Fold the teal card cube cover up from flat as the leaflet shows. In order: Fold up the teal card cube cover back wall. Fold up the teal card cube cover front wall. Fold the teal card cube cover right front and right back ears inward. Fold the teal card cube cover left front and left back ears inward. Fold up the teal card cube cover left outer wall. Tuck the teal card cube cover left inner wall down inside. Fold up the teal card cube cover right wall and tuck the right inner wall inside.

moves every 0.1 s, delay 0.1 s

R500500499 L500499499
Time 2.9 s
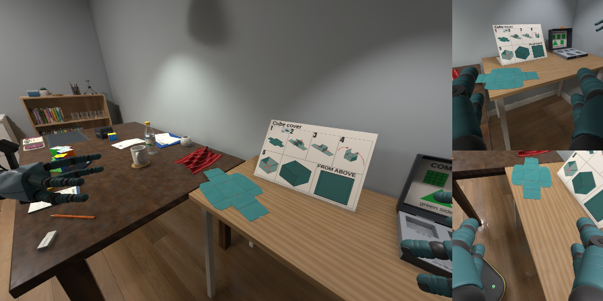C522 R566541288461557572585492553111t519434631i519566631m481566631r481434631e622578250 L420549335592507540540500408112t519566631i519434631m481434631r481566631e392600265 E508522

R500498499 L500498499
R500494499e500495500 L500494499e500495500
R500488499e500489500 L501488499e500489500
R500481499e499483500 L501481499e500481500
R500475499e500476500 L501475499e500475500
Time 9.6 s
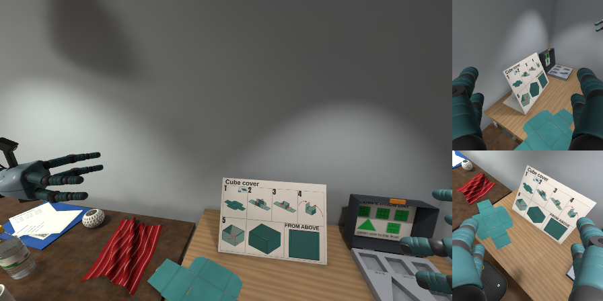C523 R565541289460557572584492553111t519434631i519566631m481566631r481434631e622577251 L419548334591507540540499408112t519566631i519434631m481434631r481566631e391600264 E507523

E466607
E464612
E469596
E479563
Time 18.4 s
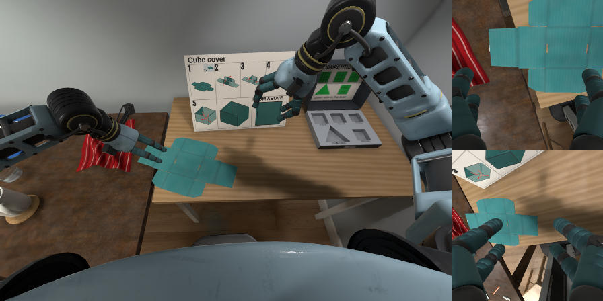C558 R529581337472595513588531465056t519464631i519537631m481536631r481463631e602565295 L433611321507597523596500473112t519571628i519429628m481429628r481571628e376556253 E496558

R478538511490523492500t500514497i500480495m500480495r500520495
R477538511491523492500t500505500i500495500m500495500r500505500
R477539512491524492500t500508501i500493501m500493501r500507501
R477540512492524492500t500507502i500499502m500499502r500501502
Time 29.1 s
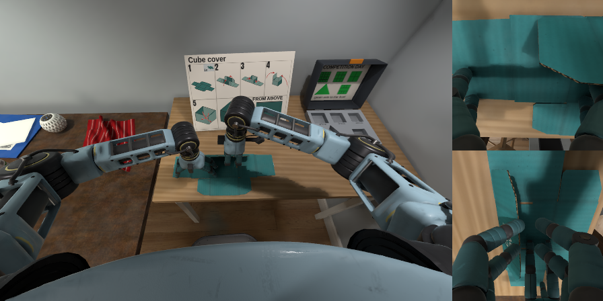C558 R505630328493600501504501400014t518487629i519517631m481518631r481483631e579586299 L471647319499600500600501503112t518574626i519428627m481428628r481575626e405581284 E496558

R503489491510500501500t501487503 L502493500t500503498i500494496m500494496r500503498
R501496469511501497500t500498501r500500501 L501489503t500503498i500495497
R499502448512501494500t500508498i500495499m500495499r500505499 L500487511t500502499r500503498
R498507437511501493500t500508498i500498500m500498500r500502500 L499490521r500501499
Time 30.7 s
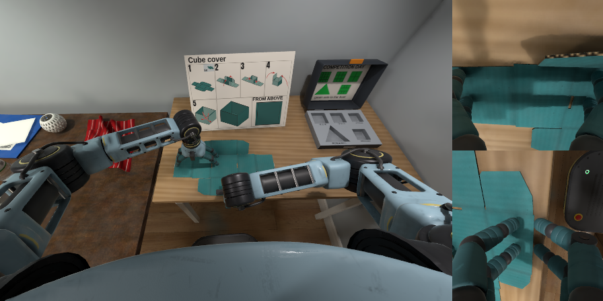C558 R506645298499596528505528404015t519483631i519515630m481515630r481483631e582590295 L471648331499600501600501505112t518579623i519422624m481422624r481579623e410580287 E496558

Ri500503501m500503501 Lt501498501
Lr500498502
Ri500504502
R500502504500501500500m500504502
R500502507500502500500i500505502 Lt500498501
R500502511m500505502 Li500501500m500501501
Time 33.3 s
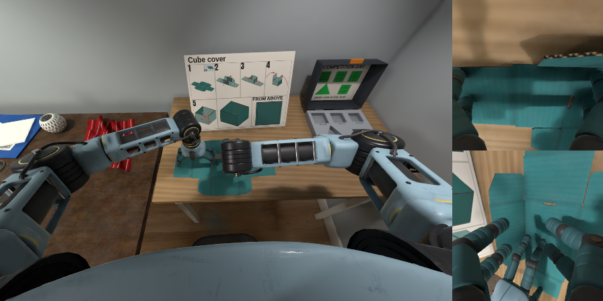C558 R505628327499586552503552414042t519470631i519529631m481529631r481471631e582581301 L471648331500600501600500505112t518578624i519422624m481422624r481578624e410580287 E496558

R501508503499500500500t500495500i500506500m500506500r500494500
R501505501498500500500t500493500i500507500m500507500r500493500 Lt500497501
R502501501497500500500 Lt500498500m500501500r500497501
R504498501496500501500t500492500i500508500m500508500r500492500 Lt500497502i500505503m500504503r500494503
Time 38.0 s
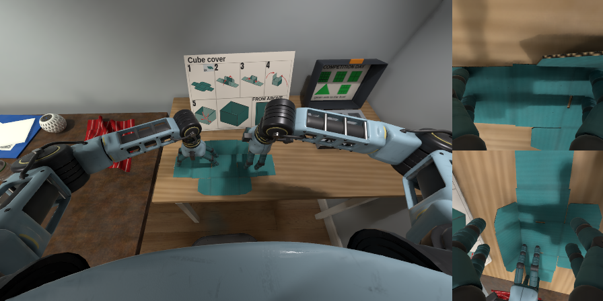C558 R521621327487596524500524403098t519443631i519558631m481557632r481442632e601572293 L471647331499600500600501505112t518577624i519425626m481425626r481578624e410580287 E496558

R480502481500499496500t500511500i500490499m500491499r500510499 Lt500499501
R478503480500499496500i500490499m500491499r500509499 Lr500498501
R477504479500500496500t500511499i500489499m500490499r500510499 Lt500499500i500499499m500499499
R476505478500500496500t500501500i500497500m500497500r500504500
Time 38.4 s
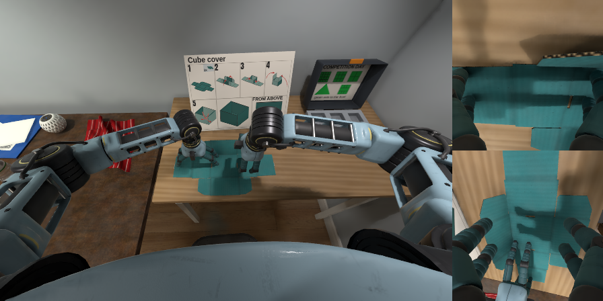C558 R516622322491597524501524403079t519453632i519548631m481548631r481453631e596574297 L471647331499600500600501505112t518578624i519425626m481424626r481578624e410580287 E496558

R478506478500500496500t500505500i500491500m500491500r500510500 Lr500499501
R480506478500500496500t500505500i500494500m500495500r500506500
R484507478500500496500t500511500i500489500m500490500r500505500 Lt500497501i500502501m500502501r500496502
R489507479500500496500t500505500i500495500m500495500r500505500 Lt500495503i500505503m500505503r500493504
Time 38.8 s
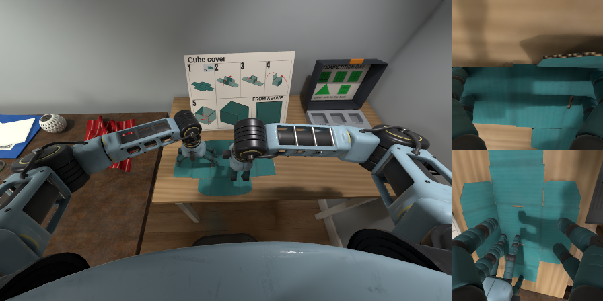C558 R509624315496597524502524403065t519459631i519540631m481540631r481462631e587577300 L471648331499600500600501505112t518578623i519424625m481424625r481578624e410580287 E496558

R493509480t500505500i500495500m500495500r500505500 Li500506503m500506503r500491504
R497511481t500505500i500495500m500495500r500505500 Lt500495503i500506503m500506503
R499514481501500499500t500502500i500498500m500498500r500501500 Li500504502m500505502r500493503
R501517481t500505499i500493499m500492499r500507499 Lt500497502i500502501m500503501r500495503
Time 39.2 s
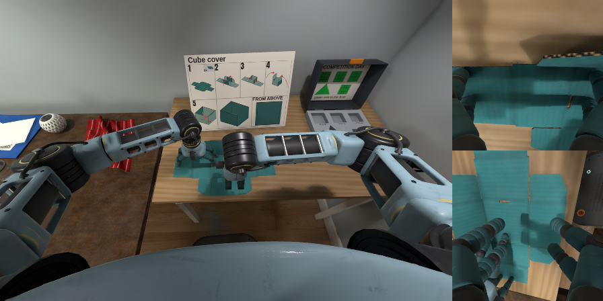C558 R506627309499597525503525403050t519467631i519533631m481534631r481466631e582580301 L471647331499600500600501505112t518577624i519426626m481425626r481577624e410580287 E496558

R501520481502500500500t500505500i500495500m500495500r500505500 Lt500498501i500501500m500501500r500496502
R500524481t500508500i500492500m500492500r500509500 Li500501500r500497502
R500526482t500504499i500495499m500495499r500505499 Lt500499501i500499500m500499500r500498502
R500527482501499500500t500504500i500496500m500496500r500503500 Lt500498501i500501501m500501501r500496502
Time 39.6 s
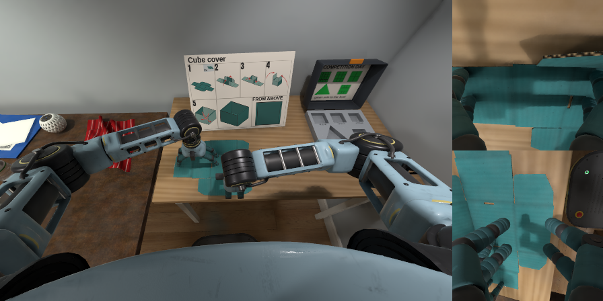C558 R507633303500597526503526404038t519473631i519527631m481527631r481472631e582583299 L471647331499600501600501505112t518578624i519425625m481425625r481578624e410580287 E496558

R500526485t500504500i500496500m500495500r500504500e499509495 Lt500496502i500503502m500503502r500494503
R501524490501500500500e500506496 Lt500497501i500502501m500502501r500495502
R501520495t500504500i500496500m500496500r500504500 Lt500498501i500501500m500501500r500497502
R500517498t500504500i500496500m500495500r500504500 Li500500499
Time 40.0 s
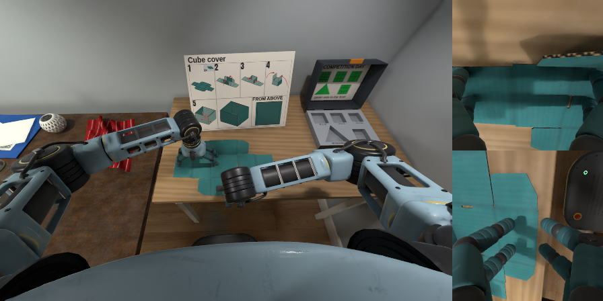C558 R507641298499596527504527404028t519478631i519522631m481522631r481477631e581586298 L471647331499600501600501505112t518577624i519425626m481425625r481577624e410580287 E496558

R500512499t500504500i500496500r500504500 Lt500497502i500503501m500503501r500495503
Ri500496500r500504500 Lt500495503i500505503m500505503r500492504
Ri500498500m500498500r500502500 Li500506503m500506503r500491504
Rt500505498i500494498m500493498r500507498
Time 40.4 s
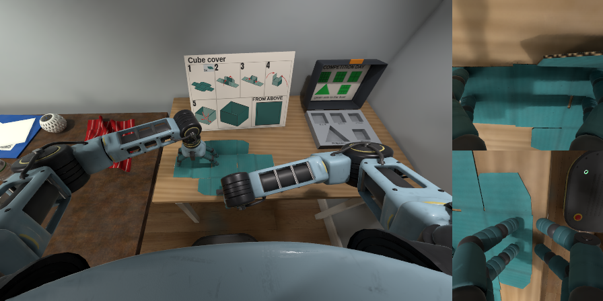C558 R507645298499596527503527404018t519483631i519517630m481516630r481482631e581587297 L471648331499600501600501505112t518577624i519426625m481426625r481578624e410580288 E496558

Ri500494498m500493498r500507498 Lt500496502i500503502m500503502r500494504
Rt500504499i500495499 Lt500497502i500501501m500501501r500496503
R500501500t500497502i500504503m500506502r500497502 Lt500498501i500500501r500497502
Ri500507503 Lt500499501i500499500m500500499
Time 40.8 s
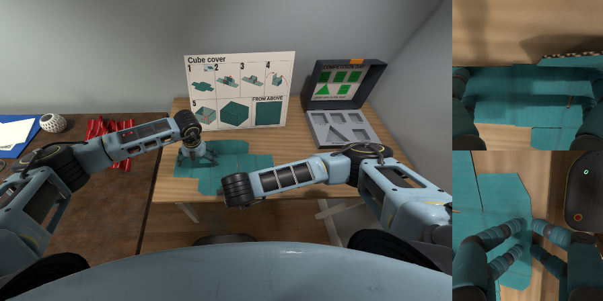C558 R507646298499596527503527404007t519487629i519511628m481510629r481488629e582587297 L471647331499600501600501505112t518577624i519426626m481425626r481577624e410580287 E496558

Ri500508504 Lt500499500i500499499m500499499r500498501
R499502503i500509503m500507502 Li500499499
R498503508i500510504m500508503 Lm500499500
R498504511i500510504m500508503
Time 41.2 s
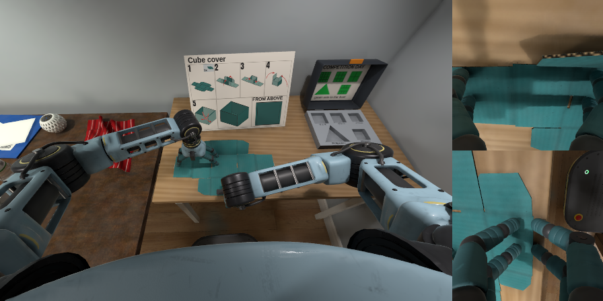C558 R507645298499596527503527404012t519484631i519512630m481512629r481484631e581587297 L471648331499600501600501505112t518577624i519425626m481425625r481578624e410580287 E496558

R498504513i500510504m500507503 Lt500496502i500503501m500504502r500494503
R499503511i500509503m500506503 Lt500495503i500505502m500506503r500492504
R499501509m500505502
R500499506 Lr500492504
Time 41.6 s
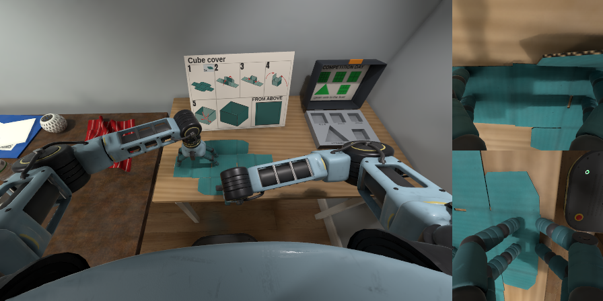C558 R506645301500596527504527404018t519484631i519518631m481518631r481484631e581587298 L471648332499600501600501505112t519577624i519426626m481425625r481577624e410580288 E496558

R500498504 Lt500496502i500503502m500504502r500493503
R500493503i500501501m500499500 Lt500497502i500501501m500502501r500495503
R500487503t500498500i500501500m500499500r500498500 Lt500498501i500500501m500501500r500496502
R499478507i500499499m500498499 Lt500499501i500499500m500500501r500497502
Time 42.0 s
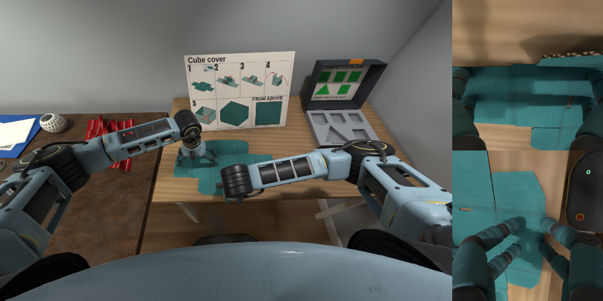C558 R506644302500596527503527404023t519484631i519523633m481522633r481484631e581586298 L471647331499600500600501505112t519577624i519426626m481426626r481577624e410580288 E496558

R499471512t500496500m500499499r500496500 Lm500499500r500498502
R499468519503500500500i500498498m500498498 Li500499499r500498501
R499467525507500500500t500496500i500499498m500499498r500496500 Lt500499500r500498501
R500471530510500500500i500500499 Li500498499m500499499
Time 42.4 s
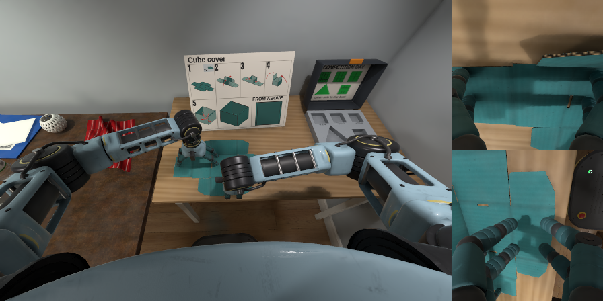C558 R506636305499596528503528404026t519480631i519523632m481522632r481481631e582583300 L471647331499600501600501505112t519577624i519426626m481425626r481578624e410580288 E496558

R499476534513500501500t500496500i500503500m500503500r500496500
R499484537515500501500 Lr500498501
R499492539516500500500t500496500i500504500m500504500r500495500 Lt500498502i500502501m500501501r500496503
R500499537515500500500 Lt500496503i500505502m500504502r500493504
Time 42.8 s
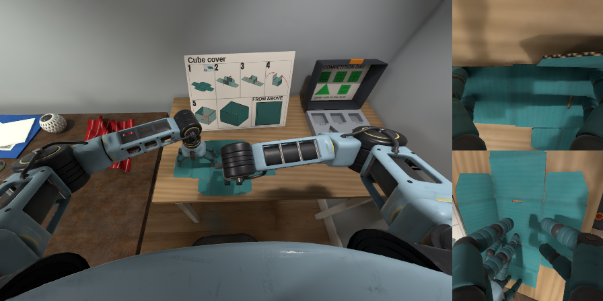C558 R506628315499592539503539408032t519476631i519524631m481523631r481477631e582579302 L471648331499600500600501505112t518578624i519424625m481424625r481578624e410580287 E496558

R500504532512500500500t500495500i500505500m500506500r500495500 Lt500495503m500505503
R500508524508500500500r500496500 Lt500497501i500503501m500503501r500494502
R500509516t500495500i500505500m500505500r500495500 Li500501500m500501500r500496502
R500509509t500495500i500506500m500506500r500494500 Lt500498501i500499500r500497502
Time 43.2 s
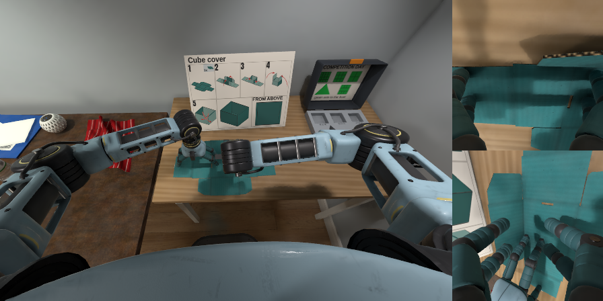C558 R505628326499586551503551414041t519471631i519528631m481528631r481472631e582578302 L471647331499600500600501505112t518577624i519426626m481425626r481577624e410580287 E496558

R500508503499500501500t500495500i500506500r500495500 Li500501500
R501505501498500501500t500493500i500508500m500508500r500493500 Lt500495503i500505503m500505503r500492504
R502502501497500500500t500495500m500506500
R504498501496500501500t500493500i500508500m500508500r500492500 Lt500496502i500503502m500504502r500493503
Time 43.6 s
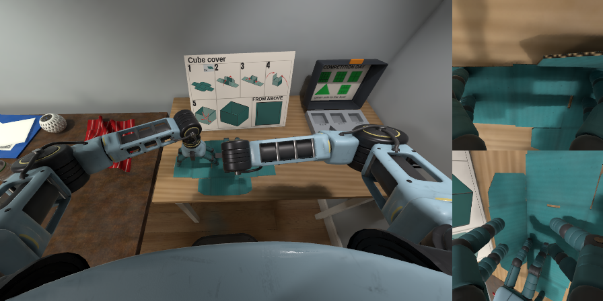C558 R505630328498586551503551414054t519464631i519535631m481535631r481466631e582578302 L471648331499600500600501505112t518577624i519425625m481425625r481578624e410580287 E496558

R506496501495500502500 Lt500498501i500502501m500502501r500496502
R509495501494500503500t500492500i500508500m500508500r500491500 Li500501500m500501500r500497502
R511496500494500503500 Lt500499501i500500499m500501500r500497502
R514497501494500503500t500492500i500509500m500509500r500491500 Li500499500m500499500r500498502
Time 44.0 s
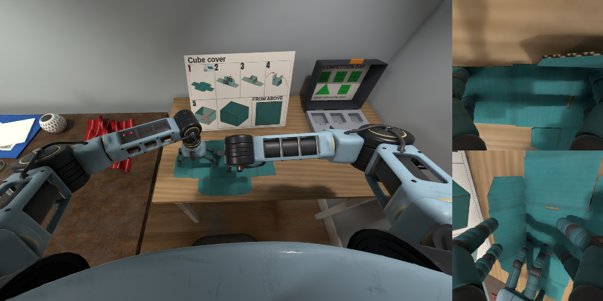C558 R507630329497588547502547412070t519457631i519543631m481543631r481458631e585577301 L471648331499600501600501505112t518577624i519425626m481425625r481578624e410580287 E496558

R515497502494500503500e518491495
R516498504493500503500t500492500i500509500m500509500r500491500
R516498505493499503500 Lr500497501
R516499506493499503500t500492500i500508500m500508500r500492500 Lt500499500i500499499
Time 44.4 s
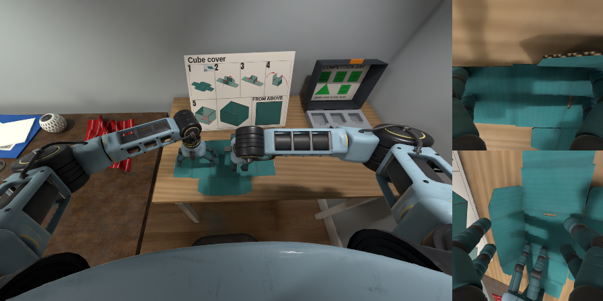C558 R511629329494591541501541409087t519448632i519552631m481551631r481448632e590575300 L471647331499600501600501505112t518578624i519425626m481424625r481578624e410580287 E496558

R516499506494499503500t500494500i500507500m500507500r500493500 Lr500498500
R516500506494500503500t500492500i500508500m500508500r500492500 Lm500499499
R516500507494500503500i500507500m500507500r500493500
R515501507493500503500t500493498i500507498m500508498r500493498 Lt500497502i500503501m500503501r500495503
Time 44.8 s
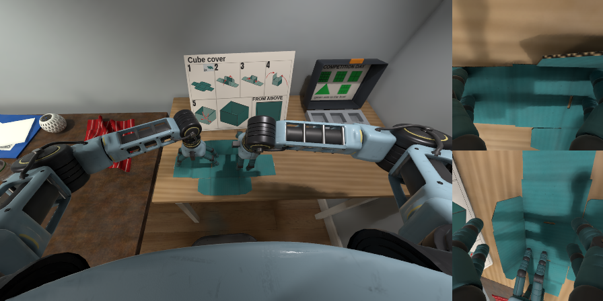C558 R516629331491593534500534406106t519439632i519561631m481561631r481439632e596573297 L471647331499600500600501505112t518578624i519424625m481424625r481578623e410580287 E496558

R514502507493499503500t500494498i500506498m500507498r500494498 Lt500495503i500506503m500506503r500492505
R512503507494499503500t500493497i500507497m500507497r500493497 Li500506503m500507503r500491505
R509503507495499503500 Lt500495503i500506503
R506502505496500502500r500497498 Lt500496502i500504502m500504502r500493504
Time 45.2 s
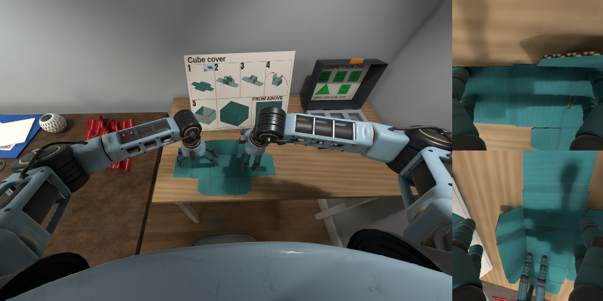C558 R521629333488595527500527404111t519430629i519569630m481569629r481431630e600571295 L471647331499600501600501505112t518577624i519426626m481425626r481577624e410580287 E496558

Rm500501499 Lt500497501i500502501m500502501r500495503
Lt500498501i500501500m500501500r500496502
Lt500499501i500499500m500499500r500497502
R500500500 Lt500498502i500501501m500501501r500496503
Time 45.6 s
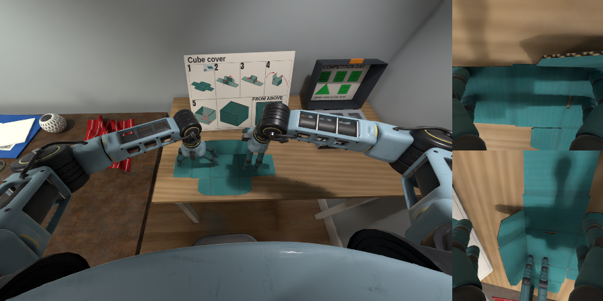C558 R522630334486596524499524403111t519428628i519572628m481572628r481428628e601571294 L471647331499600501600501505112t518577624i519426626m481426625r481577624e410580287 E496558

Lt500496502i500503502m500504502r500494503
R500499499t500503501i500498501 Lt500497501i500501501m500502501r500495502
R500495498t500507502i500492503m500495502r500506502 Lt500498501m500501500r500497502
R500489496t500506503i500494503m500496503r500505503 Lt500499501i500499500m500499500
R500484494i500495502 Li500499499m500499500r500498501
R500481492t500506501i500494501m500495502r500507502
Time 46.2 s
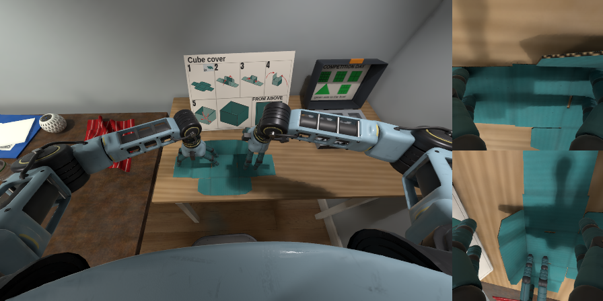C558 R522629334486596524499524403111t519434630i519567630m481569629r481432629e601571294 L471647331499600500600501505112t518577624i519425626m481425625r481578624e410580287 E496558

R500482490t500505500m500494501r500504501 Lt500499500m500499499r500498501
R500484489t500504500i500495500m500494501r500506501
R499488488500499499500t500504500i500496500m500495500r500505500 Li500499499r500499501
R498493487t500504500i500496500m500490500r500510500 Li500500501m500500501r500497502
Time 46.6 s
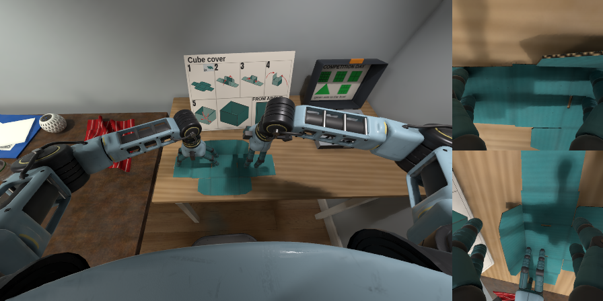C558 R522623331486596524499524403105t519439631i519561631m481563631r481437631e602569294 L471647331499600500600501505112t518577624i519425625m481425625r481578624e410580287 E496558

R494497486500500497500t500504500i500496500m500496500r500504500 Lt500496503i500504503m500505503r500493504
R490500484500500496500t500505500i500491500m500491500r500508500 Lt500495503i500506503m500506503r500491504
R485501483500500496500i500496500m500496500r500503500 Li500504502m500505502r500493504
R481503481500500496500t500509500i500492500m500491500r500509500 Lt500497502i500502501m500502501r500495503
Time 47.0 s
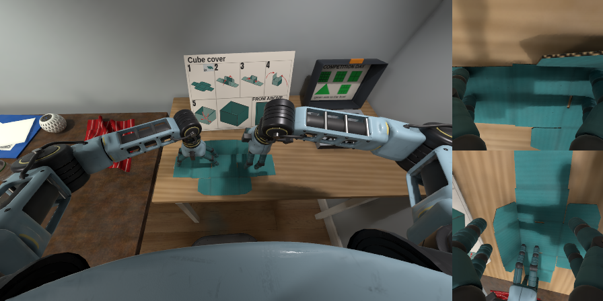C558 R521621327488596524500524403094t519445631i519555632m481555631r481445632e601569294 L471647331499600500600501505112t518577624i519426626m481426626r481577624e410580287 E496558

R478503479499500496500t500502500i500497500m500498500r500502500 Lt500498501i500501500m500501500r500496502
R477504479499500496500t500504500i500493500m500493500r500507500 Lt500499501i500500499m500500499r500497502
R476504478500500496500t500504500i500492500m500496500r500508500 Li500499499r500498501
R477505478500500496500t500511500i500491500m500491500r500510500 Lm500499500
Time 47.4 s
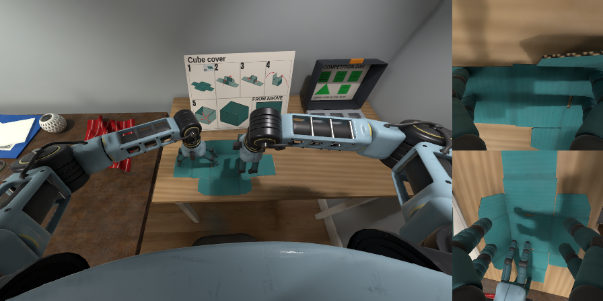C558 R515622321492597524501524403082t519450631i519549632m481549631r481451632e595571298 L471647331499600501600501505112t518577624i519425626m481425625r481578624e410580287 E496558

R479506478500499496500t500511500i500491500m500490500r500509500e473505512 Lt500499500
R482506478500499496500t500501500i500496500m500496500r500503500 Lm500499500r500498501
R486507479500499496500t500504499i500490499m500490499r500509499 Li500499499
R490508479500500497500t500510500m500491500r500509500
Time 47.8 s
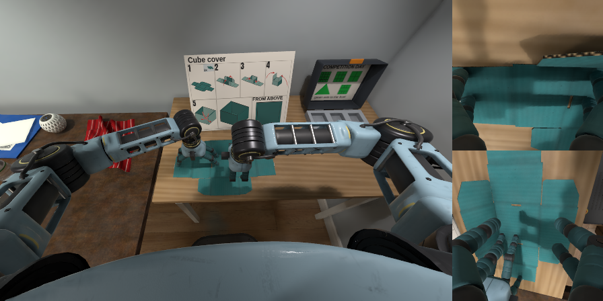C558 R509624314496597524503524403062t519460632i519539632m481540632r481461632e587573302 L471648331499600501600501505112t518578624i519425625m481425625r481578624e410580287 E496558

R495510480500500498500t500503500i500497500m500497500r500503500 Lt500497502i500502501m500502501r500495503
R498512480501500499500t500505499i500493499m500493499r500507499 Lt500495503i500505503m500505502r500492504
R500516481t500505500i500495500m500495500r500505500 Lt500494503i500506503m500506503r500491504
R500519481501500500500t500511500i500490500m500489500r500511500 Lt500495502m500505502r500492504
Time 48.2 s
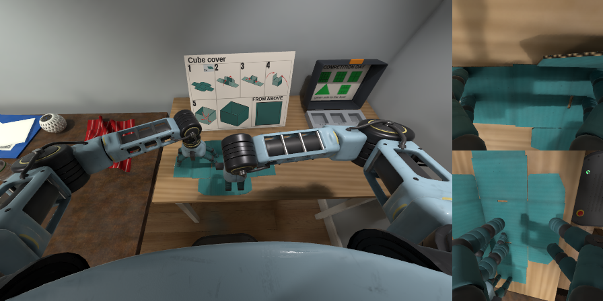C558 R506627308499597525503525403050t519466631i519532631m481533631r481468631e582576303 L471648331499600500600501505112t518577624i519425625m481425625r481578624e410580287 E496558

R501522481501500500500t500511500i500496500m500494500r500505500 Lt500497502i500502502m500503502r500494503
R501524482t500509500i500491500m500491500r500510500 Li500501501m500502501r500495503
R501527482501500500500i500496500m500495500r500505500 Lt500496502i500504502m500504502r500493504
R500528483502500500500t500505500i500496500m500495500r500505500 Lt500497501i500502501m500503501r500495503
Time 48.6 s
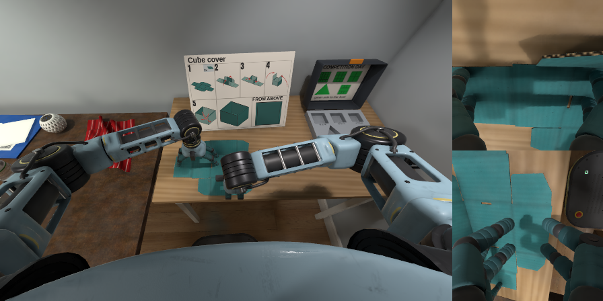C558 R506634302499597526503526404029t519478631i519524631m481524631r481477631e582579301 L471648331499600501600501505112t518577624i519426626m481426626r481577624e410580287 E496558

R500525487i500496500m500495500r500504500 Lt500498501i500501500m500501501r500496502
R500521492t500501500i500499500m500499500r500502500 Li500500499r500497502
R500518496t500504499i500494499m500494498r500507498 Lm500500501
R500515499t500501500i500498500m500499500r500501500 Lt500498501r500497502
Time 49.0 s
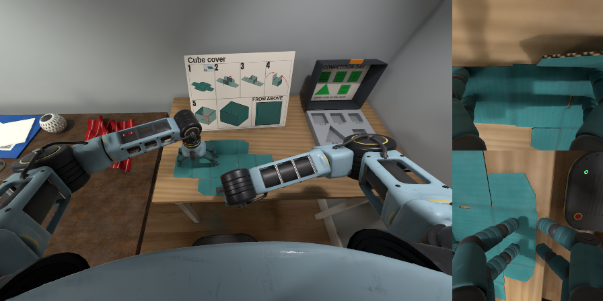C558 R507642298499596528503528404020t519483631i519519631m481518631r481483631e581584299 L471648331499600501600501505112t518577624i519426626m481425626r481578624e410580287 E496558

R500510499t500503499i500496499m500495499r500505499 Lt500499501i500499500m500500499
R500505500t500499501i500500501m500501501r500498501 Lm500499499r500498501
hold
Li500499500
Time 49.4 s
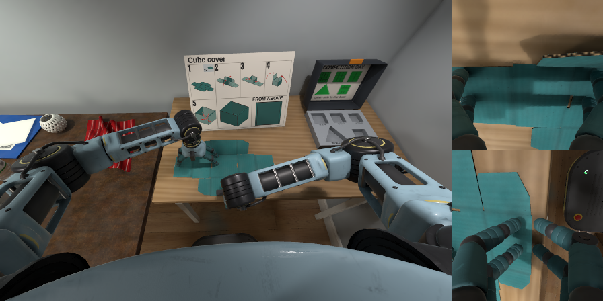C558 R507645298499596528504528404013t519485631i519515630m481514630r481486631e581585299 L471648331499600500600501505112t518578624i519425625m481425625r481578624e410580288 E496558

Ri500503502m500504502
Li500499499r500498501
R500503502i500504502m500505502 Lt500499500i500499499
R500504505 Lm500499499
R499505510m500506502
R499505513i500504503 Lt500497502i500502502m500502501r500495503
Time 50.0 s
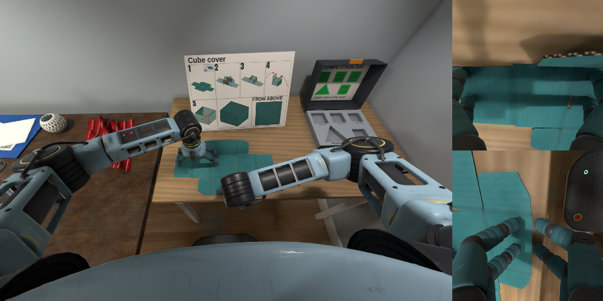C558 R506645298499596527504527404015t519484632i519515630m481515631r481484631e581585299 L471648331499600501600501505112t519578623i519424625m481425625r481578623e410580288 E496558

R499505515m500505502 Lt500495503i500506503m500506503r500491504
R500503512i500504502m500505502 Lt500494503i500507503
R501501508i500505502 Li500506503
R501499506 Lt500496502i500503502m500504502r500494504
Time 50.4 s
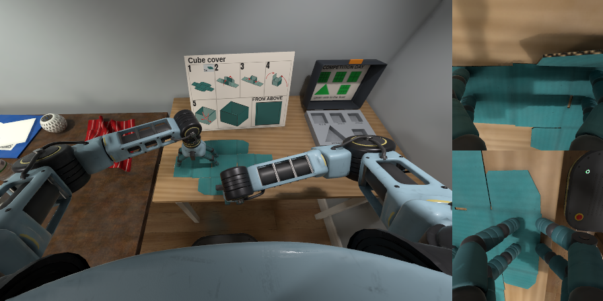C558 R506645301499596527504527404018t519484632i519518632m481519632r481484631e581584300 L471648332499600501600501505112t519577624i519426626m481426626r481577624e410580288 E496558

R501497504i500501501m500501501 Li500503502r500493504
R501492504 Li500504502m500505502
R501486504t500498500i500500499m500500499r500498500 Li500503501m500503502r500493503
R500478507i500499499m500499499 Lt500497502i500502501m500502501r500495503
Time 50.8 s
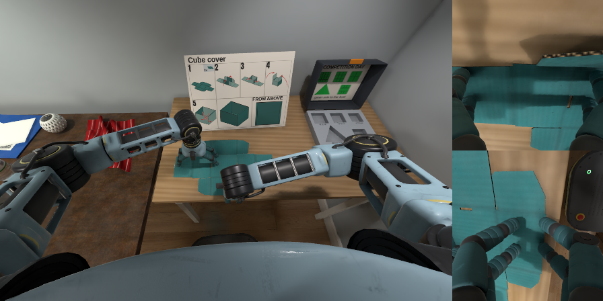C558 R506643302499596527504527404022t519484632i519522633m481522633r481484631e581583300 L471647331499600500600501505112t519577624i519426626m481426626r481577624e410580288 E496558

R500472511t500496499i500500498m500500498r500496499e501485508 Lt500498501i500501500m500501500r500496502
R499468519503500500500m500499499r500497500
R499467525506500500500t500496500i500501499m500501499r500496500 Lt500498501i500499500m500500501r500497502
R499471531510500500500 Lt500497502i500502501m500502502r500495503
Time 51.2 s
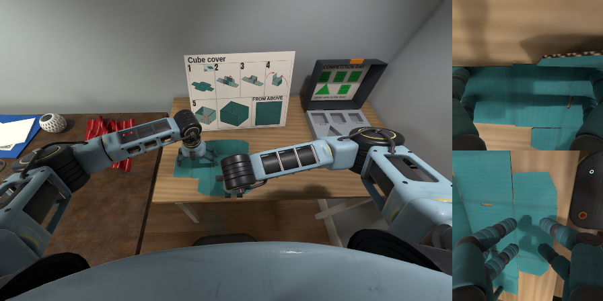C558 R506635306499596529503529404026t519480631i519522631m481521631r481480631e582580301 L471647331499600500600501505112t519577624i519426626m481426625r481578624e410580287 E496558

R499476534513500500500t500496500i500503500m500503500r500496500 Lt500495502i500505502m500505502r500492504
R499484537515500500500 Li500504502r500493504
R499491539516500500500t500496500i500504500m500504500r500496500 Lt500497502i500502501m500502501r500495503
R499499536514500501500 Lt500496503i500503502m500503502r500493504
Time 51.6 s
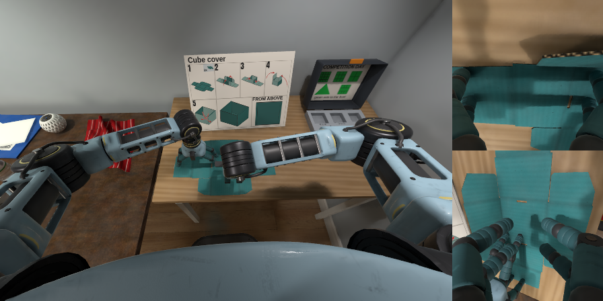C558 R506627317499591541503541409032t519475631i519524631m481524631r481476631e582575304 L471647331499600500600501505112t519577624i519426626m481426626r481577624e410580287 E496558

R499504532512500501500t500495500i500505500m500506500r500494500 Li500505502m500505503r500492504
R500508524 Lt500496502i500504502m500504502r500493504
R500510517505500500500t500495500i500505500m500506500r500494500 Lt500497502i500501501m500502501r500495503
R500509509502500500500t500495500i500506500m500506500r500494500 Lt500498501i500499500m500501500r500496502
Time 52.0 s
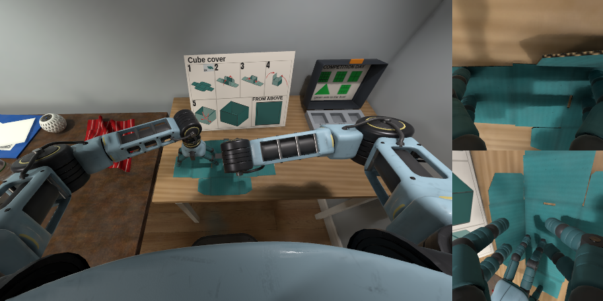C558 R505628327498586551503551414042t519470631i519529631m481529631r481471631e582574304 L471647331499600500600501505112t519577624i519427626m481426626r481577624e410580287 E496558

R500508503499500500500t500495500i500506500m500506500r500494500 Lt500499501m500499500r500497502
R501505501498500500500t500493500i500508500m500507500r500493500 Li500499499r500498501
R502501501497500500500 Lt500499500i500499499m500499499
R504498501496500501500t500493500i500508500m500508500r500492500
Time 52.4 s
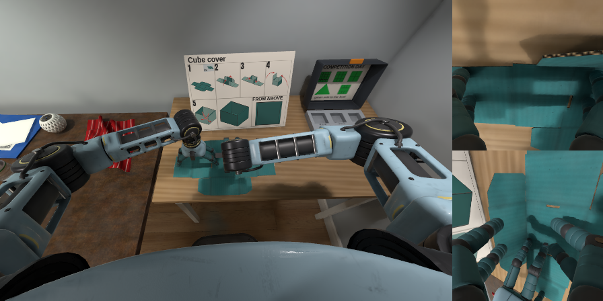C558 R505630329498586551503551414057t519463631i519536631m481536631r481464631e582575304 L471647331499600501600501505112t519578624i519426626m481425626r481578624e410580287 E496558

R507496501495500502500m500506500r500494500 Li500498499m500499499r500498501
R509495501494500503500t500492500i500508500m500508500r500492500
R511496500494500503500t500495500 Lt500497502i500502501m500502501r500494503
R514497501494500503500t500492500i500509500m500509500r500491500 Lt500495503i500505503m500505503r500492504
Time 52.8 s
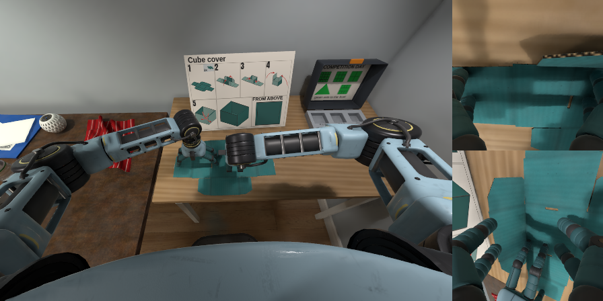C558 R507629329497589546502546411072t519455631i519544631m481544631r481456631e584574303 L471647331499600500600501505112t519578624i519425625m481425625r481578624e410580287 E496558

R515497503494500503500i500506500m500506500r500494500 Li500506503m500506503r500491504
R516498504493500503500t500492500i500509500m500509500r500491500 Li500504502m500504502r500493504
R516499505493500503500i500506500m500506500 Lt500497502i500502501m500502501r500495503
R516499505493500503500t500492500i500509500m500509500r500491500e518490493 Lt500498501i500501500m500501500r500496502
